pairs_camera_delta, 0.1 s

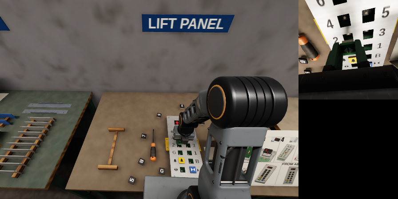R 172 221 712, 0 69 72, 100 3 -3, 29. Base. Camera 758, 0 -70 -72

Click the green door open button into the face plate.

position x=+0 y=+0 z=-1 rotation rx=+0.1 ry=+0.0 rz=+0.0 grip=-27 | base forward=-53 left=+0 turn_left=+0.1
